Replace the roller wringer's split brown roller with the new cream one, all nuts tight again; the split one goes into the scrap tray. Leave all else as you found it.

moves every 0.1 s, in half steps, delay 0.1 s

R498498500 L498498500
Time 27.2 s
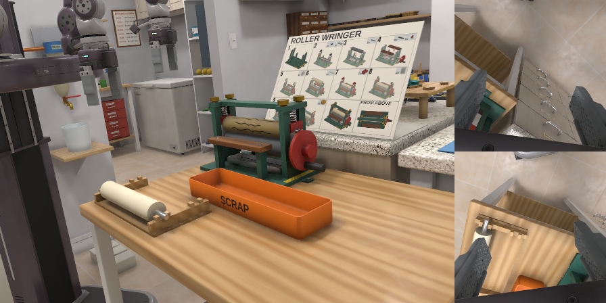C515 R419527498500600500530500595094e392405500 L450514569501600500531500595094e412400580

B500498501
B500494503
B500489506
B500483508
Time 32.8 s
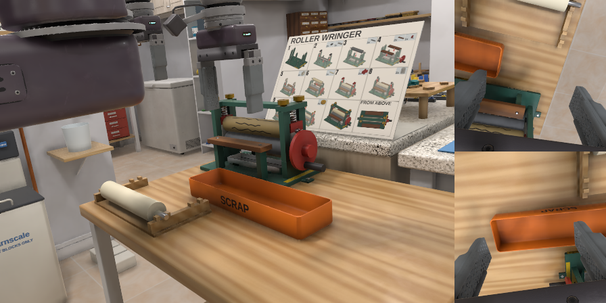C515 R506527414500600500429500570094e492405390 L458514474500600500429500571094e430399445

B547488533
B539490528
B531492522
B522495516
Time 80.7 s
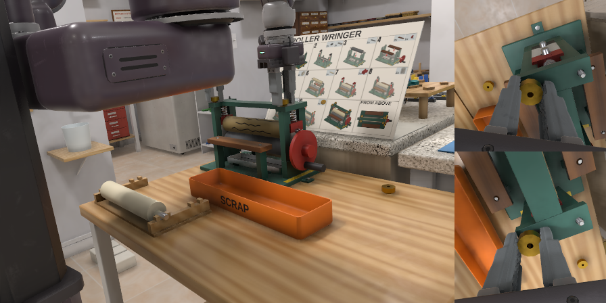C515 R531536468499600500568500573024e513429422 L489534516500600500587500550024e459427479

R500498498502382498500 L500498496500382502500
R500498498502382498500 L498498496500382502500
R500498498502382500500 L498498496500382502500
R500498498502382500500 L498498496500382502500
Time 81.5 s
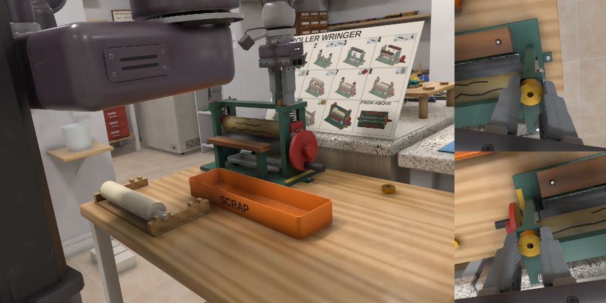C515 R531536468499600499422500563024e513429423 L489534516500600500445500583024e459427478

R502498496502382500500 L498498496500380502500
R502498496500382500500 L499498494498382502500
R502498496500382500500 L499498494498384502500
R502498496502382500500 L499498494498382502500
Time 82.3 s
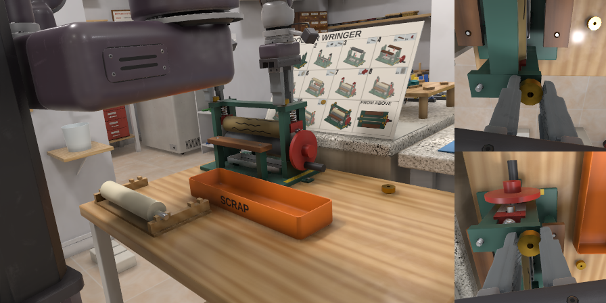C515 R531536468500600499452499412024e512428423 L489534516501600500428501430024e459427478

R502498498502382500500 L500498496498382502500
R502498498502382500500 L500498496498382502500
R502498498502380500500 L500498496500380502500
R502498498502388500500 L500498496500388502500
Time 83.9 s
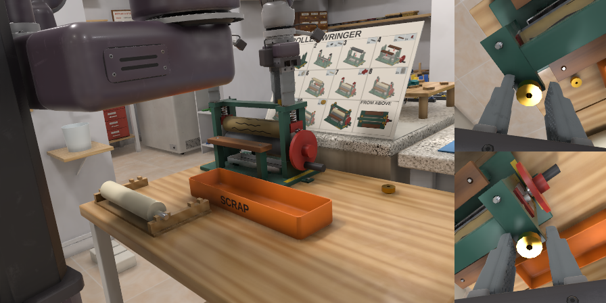C515 R532536468501600500498500400036e513428423 L489534516500600500468500405036e459427479

R498498498500618500500 L500498498500618500500
R500498498500620500500 L500498498500620500500
R500498498500620500500 L500498496500618500500
R500498498500618500500 L498498496500616498500
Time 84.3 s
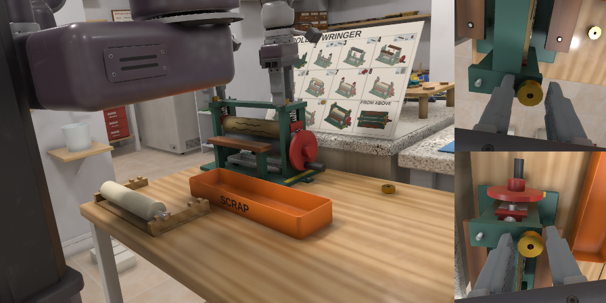C515 R532536468501600500421500438036e513428423 L489534516500600500407500464036e459427478

R498498498500618502500 L498498498498618498500
R498498498500618502500 L498498498498620500500
R500498498500618500500 L500498498500620500500
R500500498500618500500 L500498498500618500500
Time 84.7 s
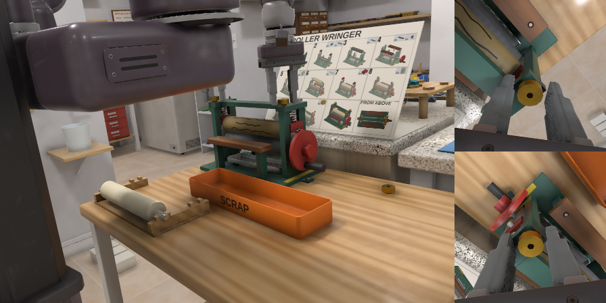C515 R531536468500600500400500510036e513428423 L489534516500600499408500539036e459427478

R500498496500618500500 L500498498500618500500
R500498496500618500500 L500498498500618498500
R500498498500618500500 L498498498500618498500
R498498498500618502500 L498498498500618500500
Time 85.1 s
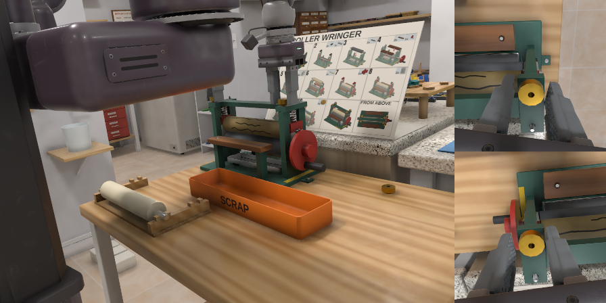C515 R532536468500600500444500583036e513428424 L489534516500600500471500596036e459427478

R498498498500618502500 L500498498500618500500
R500498498500618500500 L500498498500618500500
R500498498500618500500 L500498496500618498500
R500498498500618500500 L500498496500618498500
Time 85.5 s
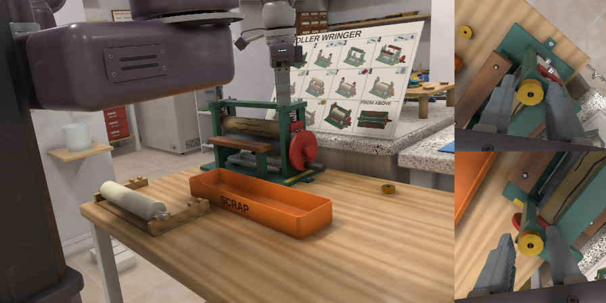C515 R532536468499600500528500596036e513427424 L489534516500600500555500583036e459427478

R500498498500618500500 L498498498500618500500
R500498498500612500500 L498498498500612500500
R500498498500598500500 L500498498500598498500
R500500498500570500500 L500498498500570498500
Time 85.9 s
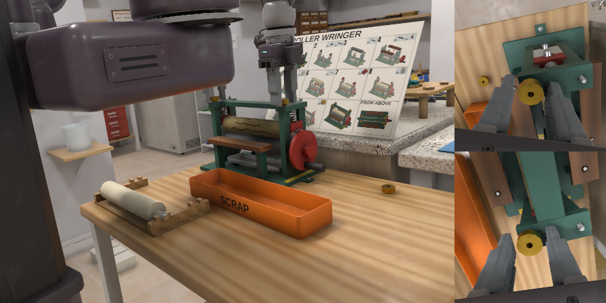C515 R532535468499600500590500544036e513427424 L489534516500600500599500515036e459427478

R498500498500534500500 L500498498500534500500
hold
hold
hold
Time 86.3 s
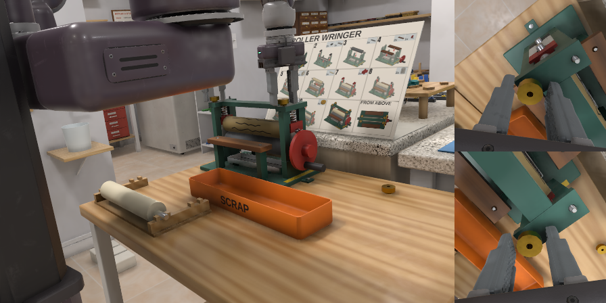C515 R531536468500600500598500522036e513427424 L489534516500600500600500492036e459427478

hold
hold
L500498496
R500498498
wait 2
R500498498500500500464 L500498498500500500464
hold
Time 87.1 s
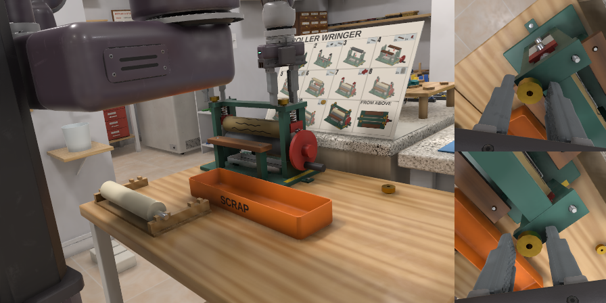C515 R532536468500600500598500522036e513427424 L489534516500600500600500492036e459427478

hold
hold
R500498498502478498500 L500498498502478500500
R500498498502440498500 L500496498502440500500
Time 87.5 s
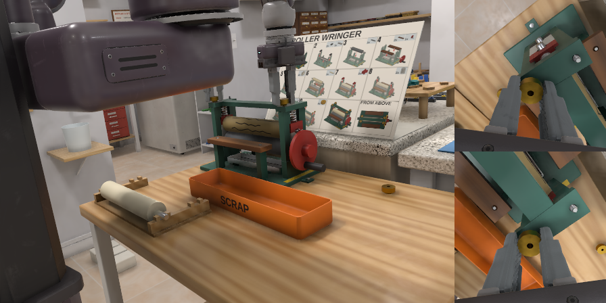C515 R531536468499600500597500524024e513427424 L489534516500600500600500494024e459427478

R500498498500408500500 L500496498502408500500
R500498498500390500500 L500496498502390500500
R500498498502384500500 L498496498502384500500
R500498498502382500500 L498496498500382502500
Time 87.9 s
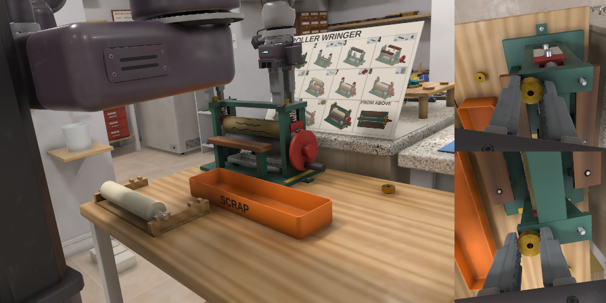C515 R532536468499600500551500586024e513427424 L490534516500600500574500567024e459427478

R500498498502382500500 L498496498500382502500
R500498498502382500500 L496496496500382502500
R500498496502382500500 L496496496500382502500
R500498496502382500500 L495496494500382502500
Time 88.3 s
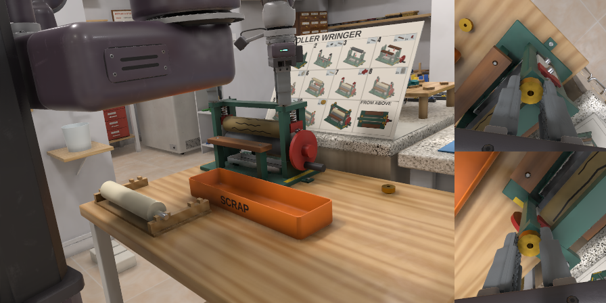C515 R532536468499600499466500594024e513427424 L490534516501600500496500600024e459427478

R500498496502382500500 L495496494500382502500
R500498496502380500500 L495496492500382502500
R500498496502382500500 L495496492498382502500
R500498496502382500500 L495496490498380502500
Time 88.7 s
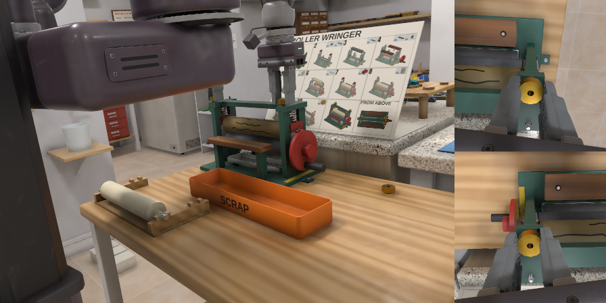C515 R531536468500600499410500544024e513427424 L490534517501600501428500569024e459427478

R502498496502382500500 L497496490498382502500
R502498496502382500500 L497496490498382502500
R502498496502380500500 L499498490498382502500
R502498496502382500500 L499496490498382502500
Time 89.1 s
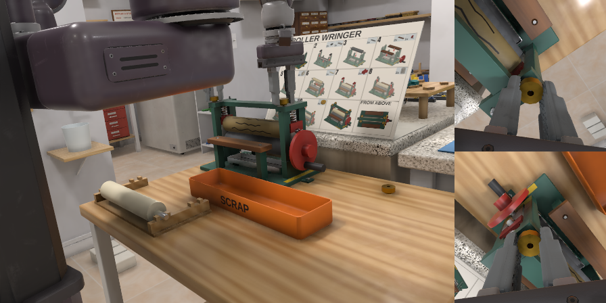C515 R531535468500600499414500450024e513427424 L489534517501600501402501478024e459427478

R502498496500382500500 L501496490498380502500
R502498496502382500500 L501496490498382502500
R502498496502380500500 L503496490498382500500
R502498496500382500500 L503496492498382500500
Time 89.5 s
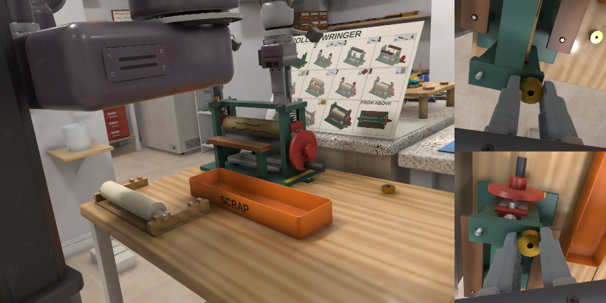C515 R531535468501600500484500401024e513427424 L489534516500600501455501411024e459427478

R502498498502382500500 L503496492498382500500
R502498498502382500500 L503498494498382500500
R502498498502388500500 L505498493498388500500
R502498498502402500500 L505496493500402500500
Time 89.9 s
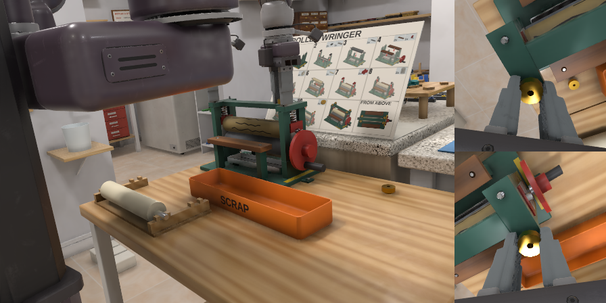C515 R531535468501600500556500417024e513427424 L489534516500600500529500404024e459427478

R502498498500430500512 L504498496500430500512
R502498498500466500500 L504498496500468500500
hold
hold
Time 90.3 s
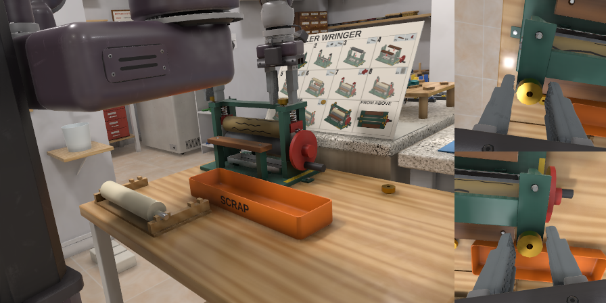C515 R532535468500600500585499447036e513427424 L490534516500600500565500424036e459427478

R498498498502522500500 L498496498500518498500
R498498498502560500500 L498496498500552498500
R500498498500594500500 L500498498500580500500
R500498496500610502500 L500500498500594500500
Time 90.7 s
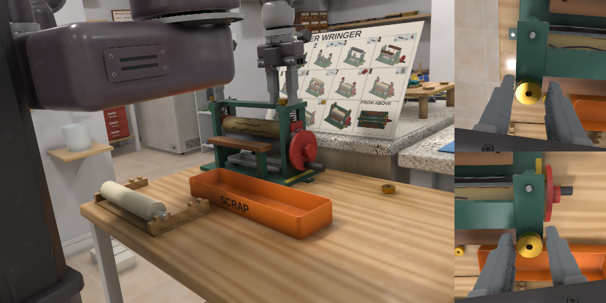C515 R532535468501600501566500425036e513426424 L489534516501600500544500410036e459427478

R500498496500616500500 L500498498498600500500
R500498498500618500500 L500498498500600500500
R498500498498618500500 L500498496500600498500
R498498498500618500500 L498498496500602498500
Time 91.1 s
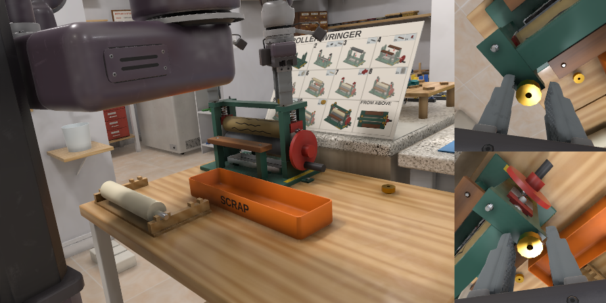C515 R532535468501600500487500401036e513427424 L490534516500600500473500404036e459427478

R500498498500618500500 L498498498500602500500
R500498498500620500500 L498498498500602500500
R500498498500618500500 L500498498500600500500
R500498498500618500500 L500498498500600500500
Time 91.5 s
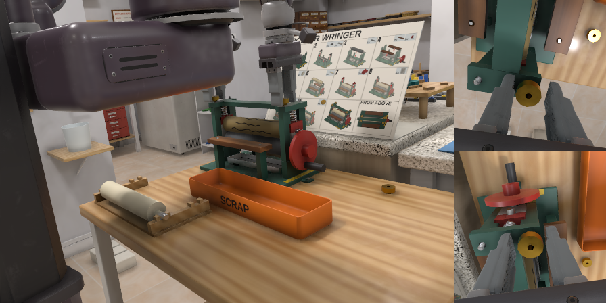C515 R532535468501600499415500447036e513427424 L489534516500600500414500449036e459427478

R500498498500618502500e502508496 L500498498500602500500e502500502
R500498498500618502500 L500498498498602500500
R498498496500618500500 L500498498498600500500
R498498496500618500500 L498498498500600500500
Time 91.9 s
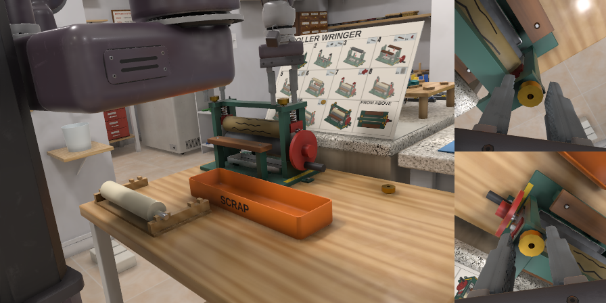C515 R532535468500600499405500531036e513427424 L490534516500600499402500521036e459427478

R498498498500618500500 L498498498500602498500
R500498498500618500500 L500498498500602498500
R500500498500618500500 L500498498500600500500
R500500498500618500500 L500498496500600500500
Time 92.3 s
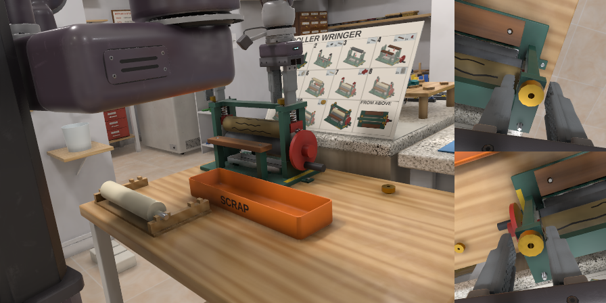C515 R532535468500600500463500593036e513427424 L489534516500600500443500582036e459427478

R500498498500618502500 L500498496500602500500
R498498498500618500500 L498498498500602500500
R500498498500618500500 L498498498500600500500
R500498498500620500500 L498498498500602498500
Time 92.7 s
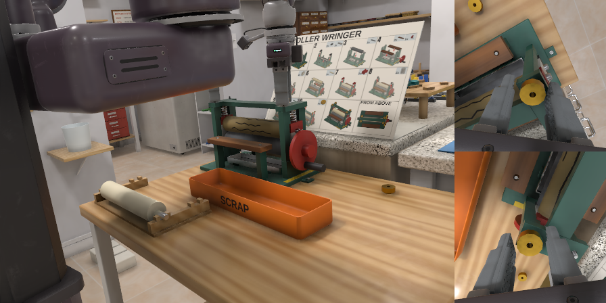C515 R532535468499600500557500582036e513427424 L489534516499600500523500597036e459427478

R500498498500612500500 L500498498500594498500
R498498498500598500500 L500498498500584500500
R500498498500568500500 L500498498500560500500
R500498498500532500500 L500498498500528500500
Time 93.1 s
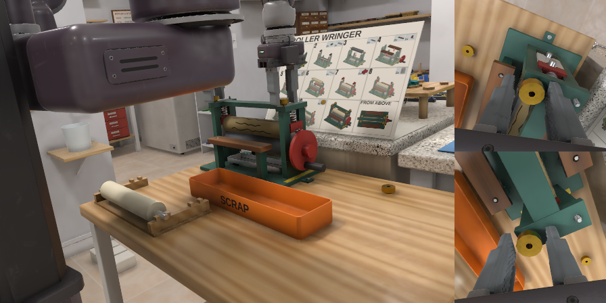C515 R531535468499600500595501530036e513427424 L489534516500600500572500570036e459427478

hold
hold
R500498498502500498464 L498498498502500500464
hold
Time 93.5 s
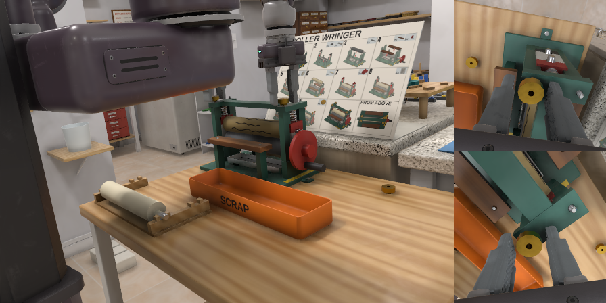C515 R532535468500600501598500522034e513427424 L490534516500600501576500565025e459427478

R498498496500500500500
hold
R502498498500492500500 L498498496500494500500
R500498498500458500500 L498498496500464500500
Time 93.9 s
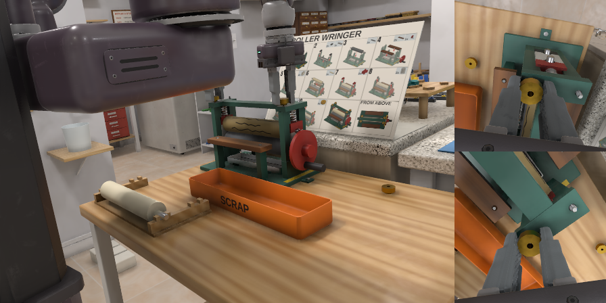C515 R531535468500600500597500522024e513427424 L490534516500600501576500565024e459427478

R500498498500422500500 L498498496500432500500
R500498498502398500500 L498498496500412500500
R500498498502386500500 L498498496500402500500
R500498498500382500500 L497498494500398500500
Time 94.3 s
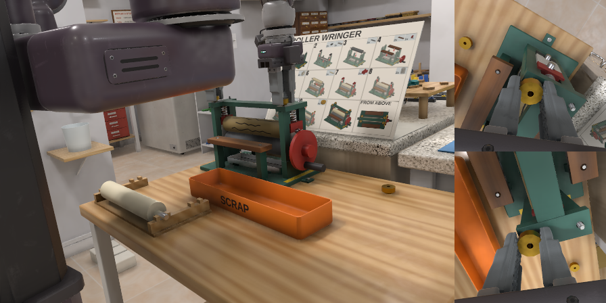C515 R531535468500600500568500573024e513427424 L490534516500600501536500593024e459427478

R500498498500382500500 L497498494500396502500
R500498498502382500500 L497498494500396502500
R500498498502382500500 L497498494500396502500
R500498496502382500500 L497498492500396502500
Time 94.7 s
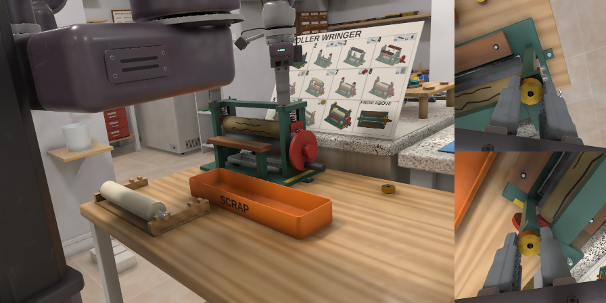C515 R531535468499600500477500597024e513427424 L490534516500600500453500588024e459427478

R500498496502382500500 L497498492500398502500
R500498496500382500500 L497498492500398502500
R500498496500380500500 L497498492500396502500
R500498496502382500500 L497498492500398502500
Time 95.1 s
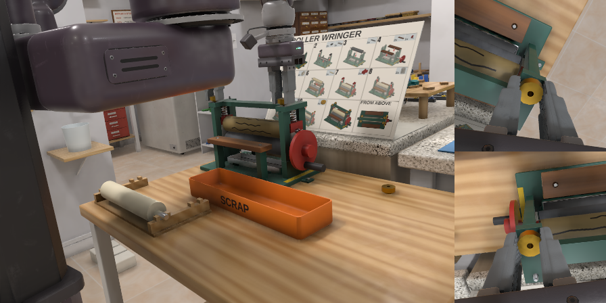C515 R531535468500600499416500554024e513427424 L489534516500600500409500541024e459427478

R500498496502382500500 L499498492498398502500
R502498496500382500500 L499498492498396502500
R502498496500382500500 L499498492500396502500
R502498496500382500500 L501498492500398502500
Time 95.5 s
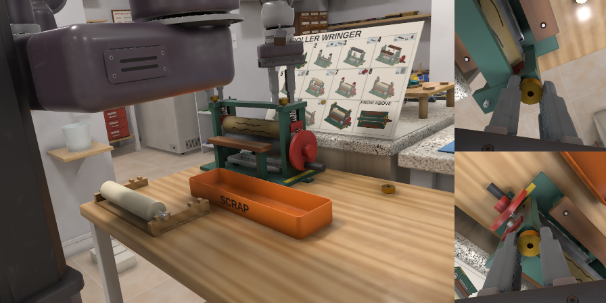C515 R531535468500600499405500470024e513427424 L489534516500600500405500468024e459427478

R502498496500382500500 L501498492498398502500
R502498496500382500500 L501498492498398500500
R502498496502382500500 L501498492500396500500
R502498496502382500500 L501498492500396502500
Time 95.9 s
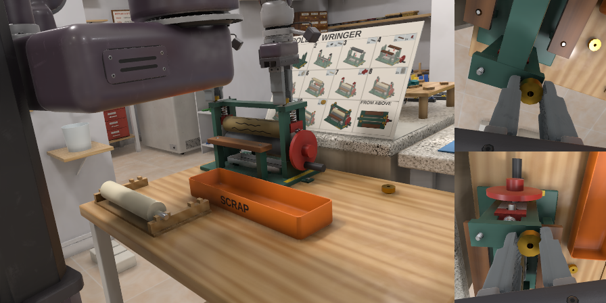C515 R531535468500600499462500407024e513426424 L489534516501600500452500412024e458427478

R502498496500382500500 L501498492498398500500
R502498498502382500500 L503498494498398500500
R502498498502382500500 L503498494500398500500
R502498498502394500500 L503498494500408500500
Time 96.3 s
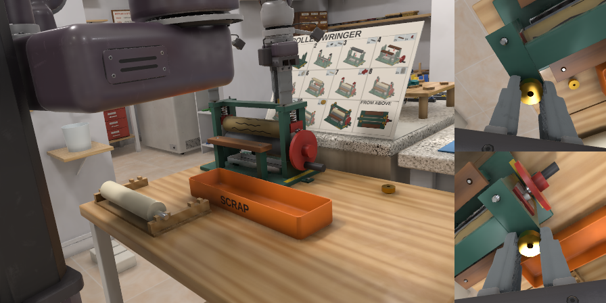C515 R531535468500600500547500412024e513426424 L489534516501600500525500403024e459427478

R502498498502414500512 L503498494498424500512
R502498498502450500500 L502498496500454500500
hold
R500498498500498500500
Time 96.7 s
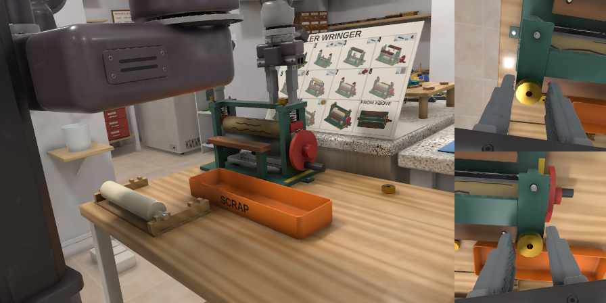C515 R532535468500600500584500446036e513426424 L489534516501600500565500424036e459427478

R498498498500506500500 L500498498500508500500
R498498498500544500500 L500498498500544500500
R500498496500584500500e500508496 L500498498500584500500e502500502
R500498496500608500500 L500498496500608500500
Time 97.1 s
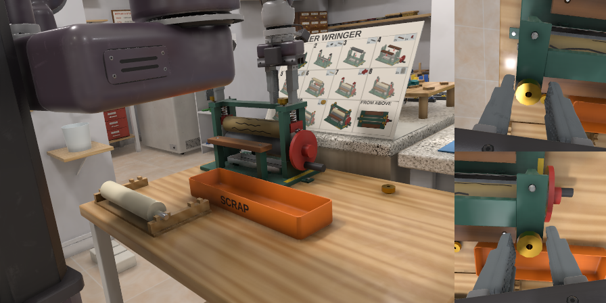C515 R532535468500600500571500430036e513427424 L490534516500600500547500412036e459427478

R500498498500616500500 L500498496498614500500
R500498500500618500500 L498498498498618498500
R500500498500618500500 L498498498500620498500
R498498498500618500500 L498498498500618498500
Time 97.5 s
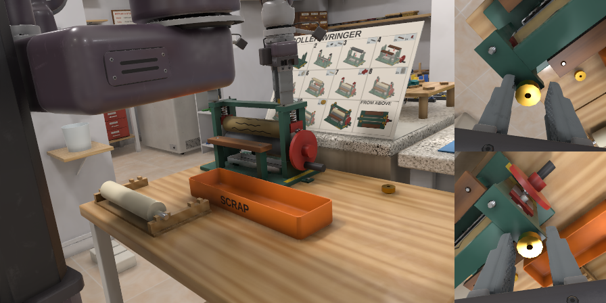C515 R532535468501600500483500401036e513427424 L489534516500600500454500411036e459427478

R498498496500618500500 L500498498500618500500
R500498496500618500500 L500498498500618500500
R500498498500620500500 L500498496500618500500
R500498498500618502500 L500498498500618500500
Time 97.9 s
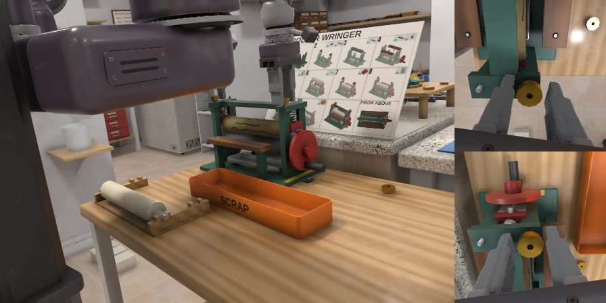C515 R532535468501600500419500441036e513427424 L489534516500600500405500468036e459427478

R498500498500618502500 L498498498500618500500
R498500498498618500500 L498498498498618500500
R500498498498618500500 L498498498498618500500
R500498498500618500500 L500498498500620498500
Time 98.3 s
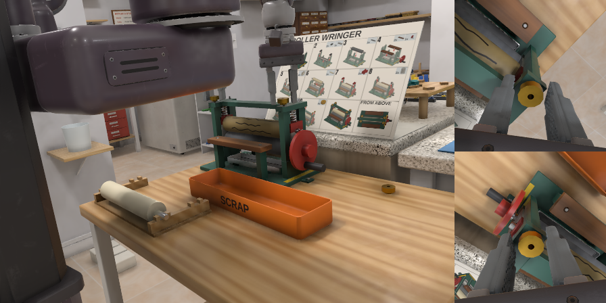C515 R532535468500600499403500524036e513427424 L489534516499600500415500552036e459427478

R500498498502618500500 L500498498500618498500
R498498498500620500500 L500498498500618500500
R498498496500620500500 L500498498500618500500
R500498498500618500500 L500498498500620500500
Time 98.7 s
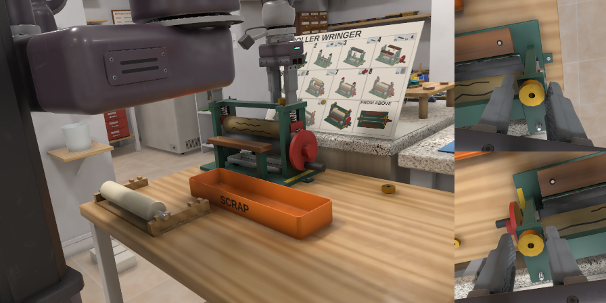C515 R531535468500600499467500595036e513427424 L489534516500600500497500600036e459427478

R500498498500616500500 L498498498500618498500
R500498498500610500500 L498498498500610498500
R500498498502596500464 L500498498500596500464
R500498498502558500500 L500498498500558500500
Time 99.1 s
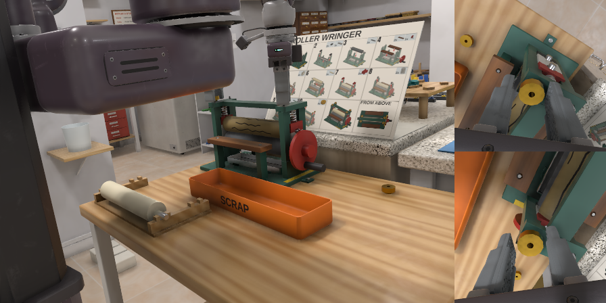C515 R532535468500600500545500589028e513427424 L489534516500600500570500572031e459427478

R500498498500522500500 L500498496500522500500
R500498498
R500498498500494500500 L498498496500494500500
R500498498500468500500 L498498496500466500500
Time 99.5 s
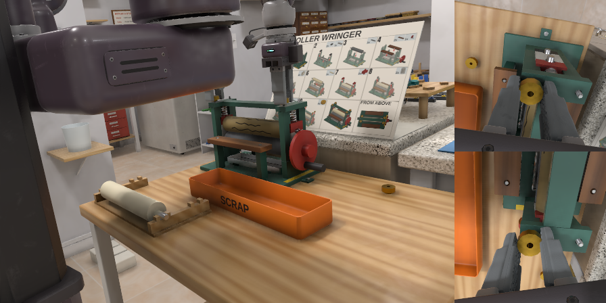C515 R532535468500600500553500585025e513427424 L490534516500600500576500564025e459427478

R500498498502440500500 L498498496500434500500
R500498498502414500500 L498496496500406500500
R500498498500398500500 L498496496500390502500
R500496498500392500500 L497496494500382502500
